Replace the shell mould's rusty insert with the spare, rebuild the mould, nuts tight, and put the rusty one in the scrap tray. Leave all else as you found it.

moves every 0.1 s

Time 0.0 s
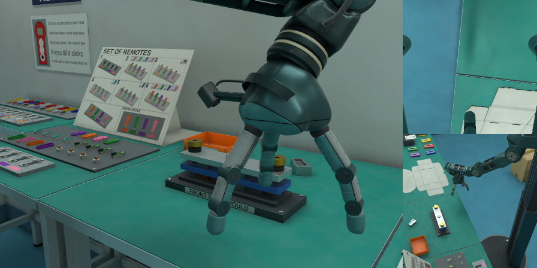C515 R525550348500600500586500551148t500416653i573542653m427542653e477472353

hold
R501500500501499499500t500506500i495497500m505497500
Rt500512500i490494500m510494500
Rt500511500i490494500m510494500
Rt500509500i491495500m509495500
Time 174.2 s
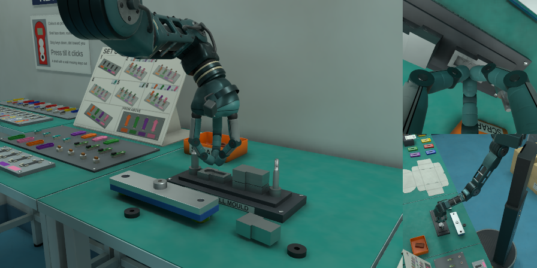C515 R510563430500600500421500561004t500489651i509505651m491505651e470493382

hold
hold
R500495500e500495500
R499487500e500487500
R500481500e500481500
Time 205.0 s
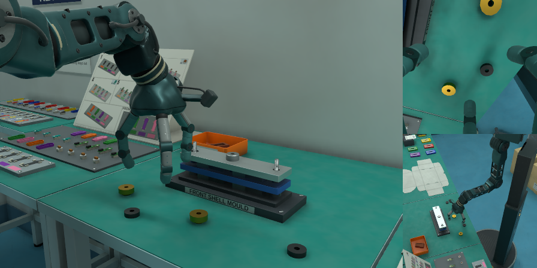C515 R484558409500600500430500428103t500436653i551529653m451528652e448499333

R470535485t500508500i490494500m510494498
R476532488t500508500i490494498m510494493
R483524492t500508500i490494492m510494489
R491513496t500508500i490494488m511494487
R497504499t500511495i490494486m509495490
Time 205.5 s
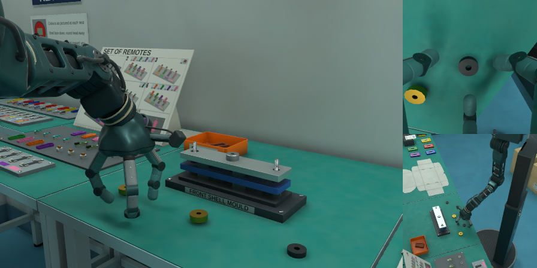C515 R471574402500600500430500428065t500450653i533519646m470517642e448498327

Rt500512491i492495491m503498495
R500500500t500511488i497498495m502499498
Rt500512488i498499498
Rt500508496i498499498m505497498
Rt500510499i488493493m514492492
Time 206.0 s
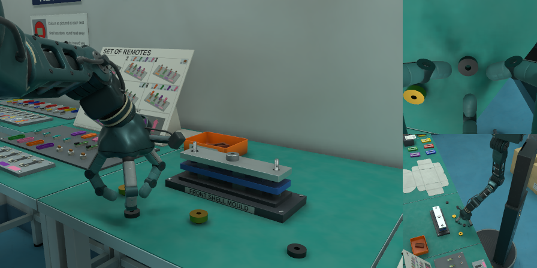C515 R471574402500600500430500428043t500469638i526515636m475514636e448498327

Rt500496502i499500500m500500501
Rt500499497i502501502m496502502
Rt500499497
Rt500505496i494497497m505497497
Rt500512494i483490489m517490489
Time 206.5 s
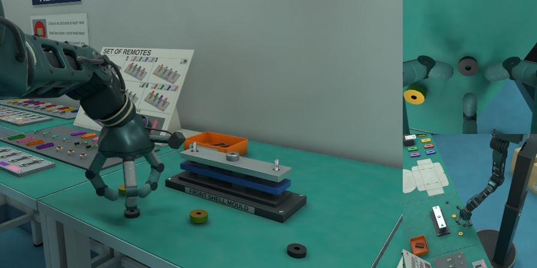C515 R471574402500600500430500428040t500470637i524514636m476514636e448498327

Rt500500499i501500501m499501501
Rt500497501i508504504m492504504
Rt500494503
hold
hold
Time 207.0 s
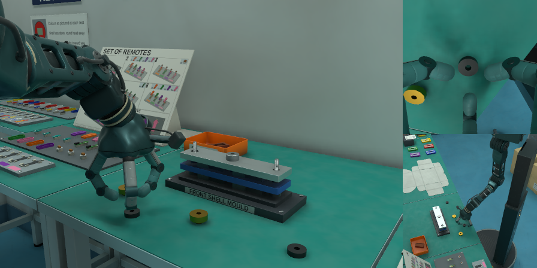C515 R471574402500600500430500428039t500471636i524514636m476514636e448498327

hold
R502509500
R504518501
R503518500
R501513500
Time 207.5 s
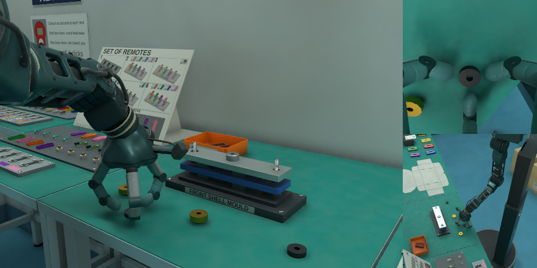C515 R472580403500600500430500428041t500471637i525514636m475514636e448499329

R500507500
R500502500
hold
Ri500500501
Rt500503501i498499501m502499501
Rt500509501i493496501m507496501
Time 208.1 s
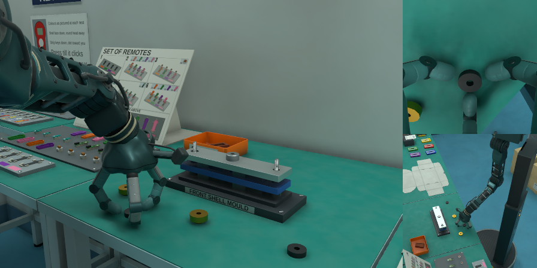C515 R472581403500600500430500428039t500473636i524514636m476514636e448499330

Rt500512500i490494500m510494500
Rt500502500i497498500m502499500
Rt500501497i495497496m505497496
Rt500506495i490494492m510494492
Rt500510494i486492490m514492490
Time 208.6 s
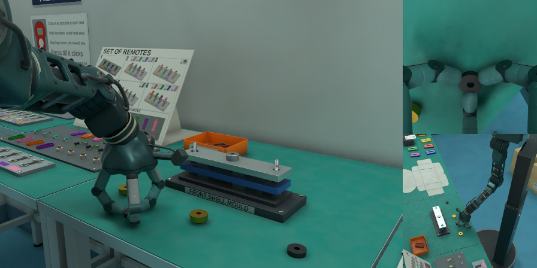C515 R472581402500600500430500428023t500480634i517510634m483510634e448499330

Ri487493492
hold
hold
R501488501500501500500
R503475504500504500500
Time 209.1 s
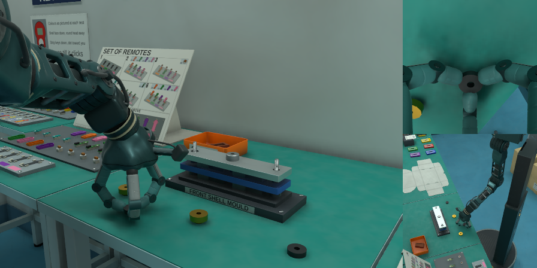C515 R472578403500600500430500429022t500481634i517510635m483510635e448499329

R511472514500514500500
R518475524500523500500
R522476531500528500500
R523478532499529500500
R524479532499529500500
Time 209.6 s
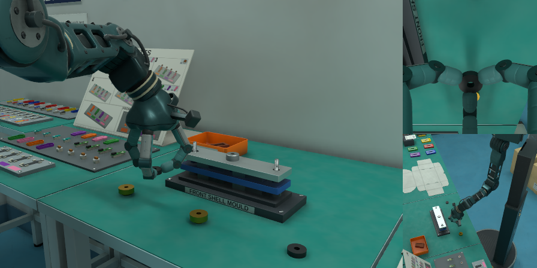C515 R481566415500600500408500462022t500481634i517510635m483510635e451499344

R523479531499529499500
R523480530500529499500
R523481530500529500500
R522485530500528500500
R522490529499527500500
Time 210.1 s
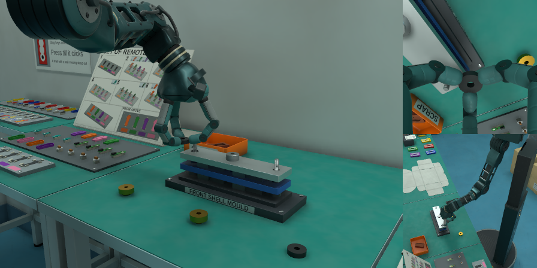C515 R494556431500600500401500515022t500481634i517510635m483510635e459493370

R518497524499522500500
R513502517500516500500
R506503508500508499500
hold
R499500499500500500500
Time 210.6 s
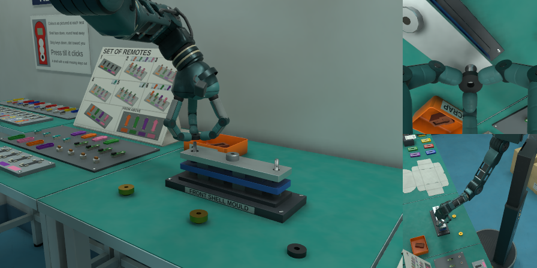C515 R500556438500600499408501539022t500481634i517510635m483510635e464485384

hold
hold
R500503501t500507496i487493490m513493491
R499505502
R499506501
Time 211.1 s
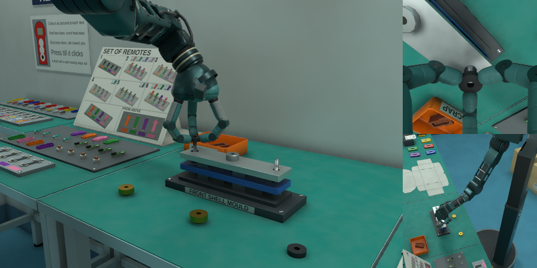C515 R500558439500600500408500539022t500481634i517510635m483510635e464484384

R500506500
R500508499
R500510499
R500510500
R500509500
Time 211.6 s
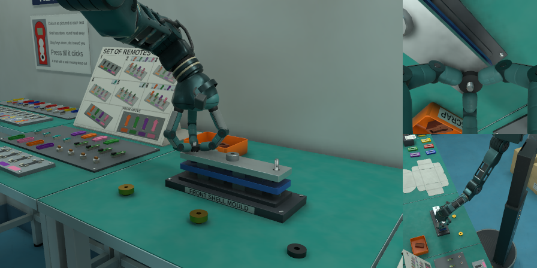C515 R500562439500600499408500539022t500481634i517510635m483510635e465483386

Ri486493491m514494491
R500501500i486493490m514494491
Ri486494490m514494491
Ri486494490m514494491
Rt500505497i489495493m511495494
Rt500502499i496498498m504498498
Rt500499500i501500500m499500500
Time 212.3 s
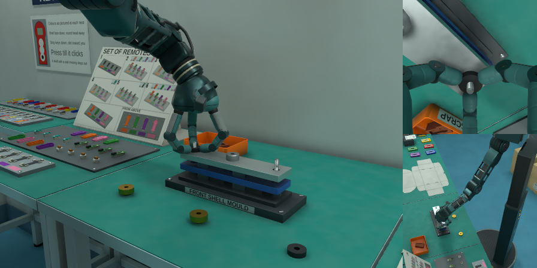C515 R500563439500600500408500539022t500481634i517510635m483510635e465483387

Rt500498500
Rt500498500i502501500m498501500
Rt500498500i502501500m498501500
Rt500494501i506503501m494503501
Rt500491501i507504501m492504501
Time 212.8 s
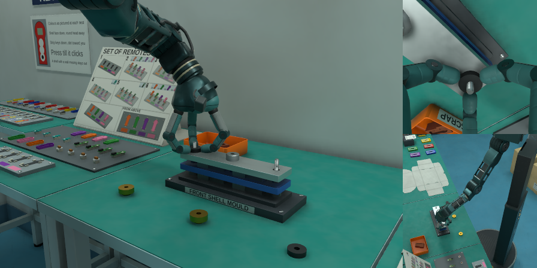C515 R500563439500600500408500539027t500478635i519511635m481511634e465483387

Rt500491502i508505502m492505502
Rt500493502i507504502m493504502
Rt500495502i503502502m497502502
Rt500499502i498499500m502499500
Rt500505499i490494496m509495496
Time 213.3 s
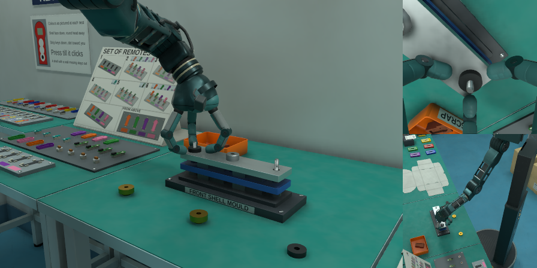C515 R500563439500600500408500539045t500468636i526515636m474515636e465483387

Rt500510497i485491492m515491492
Rt500512494i485491491m515491491
Rt500498502i507504504m494504504
R500498499i510506506m491505506
R500486499t500492504i512507506m489506506
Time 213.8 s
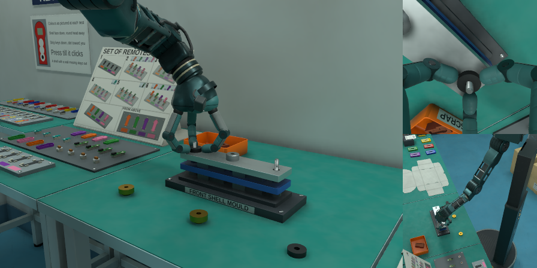C515 R499563439500600499408500539034t500474636i521512635m479512635e465483386

R502474498i505503502m495503502
R508469488t500499500i500500499m499500500
R514474474i498499499
R521486462
R526497456500500500500
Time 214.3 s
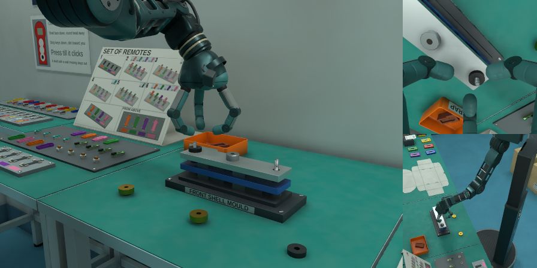C515 R505550429500600500408500539042t500471637i525515636m474515637e464490375

R527504453
R527507453
R526510454
R526513456
R525517457
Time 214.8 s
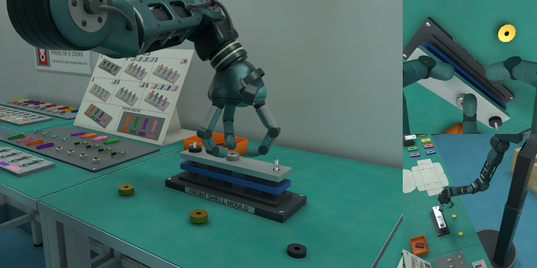C515 R519555404500600500408500539042t500471637i525514636m474515637e464496358

R525520457
R524522457
R524523458
R524523458
R523522461
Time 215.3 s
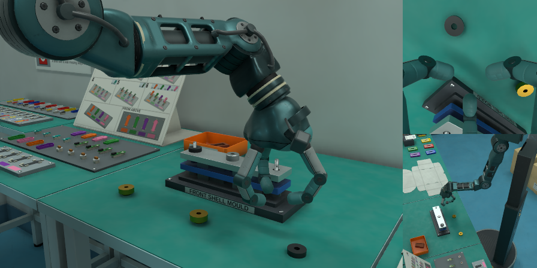C515 R532566381499600500408499539042t500471637i525514636m474515637e464497349

R518521470
R512519480
R506511490
R502504497
R500500500
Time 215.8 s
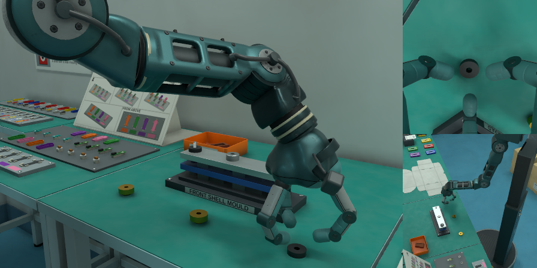C515 R537574371500600500408500539042t500471637i525514636m474515637e466497347

hold
R499501500
R500510500
R501518500
R501517500
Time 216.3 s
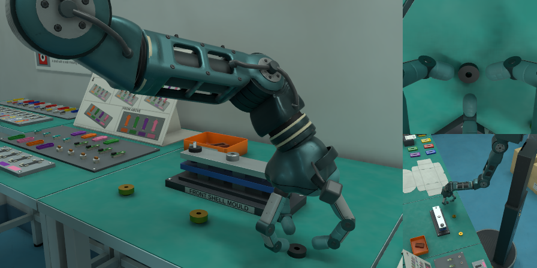C515 R537578371500600500408500539042t500471637i525514636m474515637e467497348

R500513500
R500507500
hold
R499501500
hold
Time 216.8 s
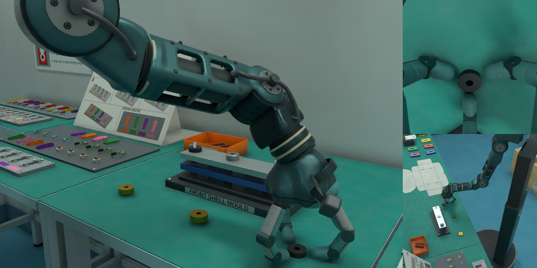C515 R537581371500600500408500539041t500471636i525514636m475514636e469496349

Rt500503500i498499500m502499500
Rt500508500i493496500m507496500
Rt500512500i490494500m510494500
Rt500507500i493496500m507496500
Rt500502498i495497497m505497497
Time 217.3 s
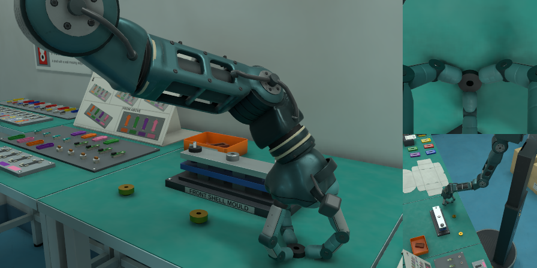C515 R537581371500600500408500539024t500480637i518510637m482510637e469496349

Rt500504495i491495493m509495493
Rt500508493i487492489m513493489
Rt500508495i488493492m511494492
Rt500507496i489493492
hold
hold
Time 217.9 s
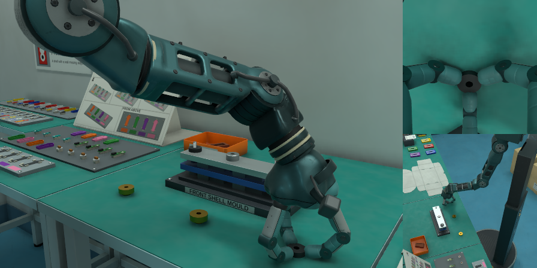C515 R537581371500600500408500539022t500480634i517510635m483510635e468496349

R501488501
R501476504501498500500
R499469515501493500500
R498467526500489500500
R499466533499486500500
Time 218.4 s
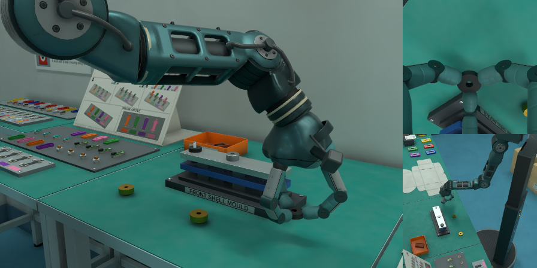C515 R537567379501600500404500528022t500480635i517510635m483510635e466497348

R499468536500485500500
R499472538500484500500
R499476540500483501500
R499483543500481501500
R498491542500481500500
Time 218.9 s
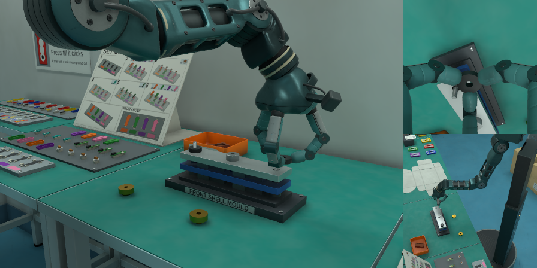C515 R537555401500600499400500496022t500480635i517510635m483510635e469495355

R498499535501485500500
R499503526501489500500
R500503513
hold
R500500499501500500500
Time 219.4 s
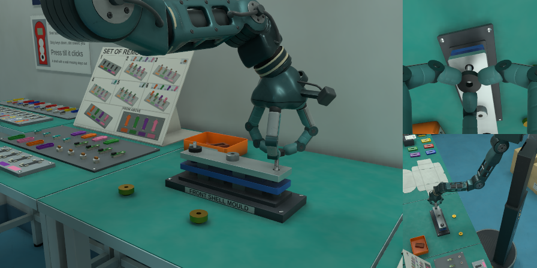C515 R536556410500600500402500483022t500480635i517510635m483510635e472493360

hold
R500501500
R501503501
R500506501
R500506500i489492492m511493492
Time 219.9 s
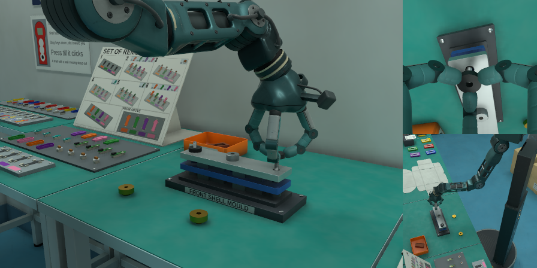C515 R536558410500600500402500483022t500480635i517510635m483510635e472493360

R500507500i489492492m511493492
R500508500i489492492m511492492
R500509500i489492492m511492492
R500510500i489492492m510492492
R500509500i489492492m510492492
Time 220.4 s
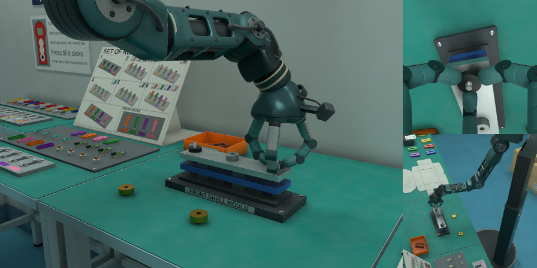C515 R536562410500600500402500483022t500480635i517510635m483510635e473493361

R500505500i489492492m510492492
R500502499i490492492m510492492
Ri490492492m510492492
Ri490492492m510492492
Rt500505497i492494494m508494494
Rt500502499i497498498m503498498
Rt500499500i501500500m499500500
Rt500498500
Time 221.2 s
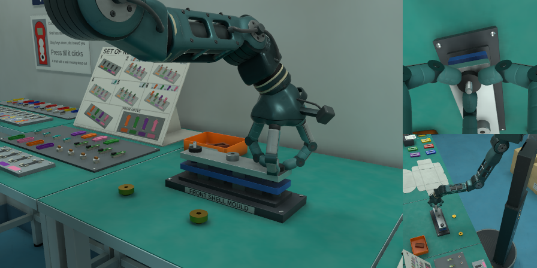C515 R537563410500600500402500483023t500480635i517510634m483510635e473493361

Rt500498500i502501500m498501500
Rt500497500i502501500m498501500
Rt500494501i506503501m494503501
Rt500490502i509505502m490505502
Rt500489502i510506502m489506502
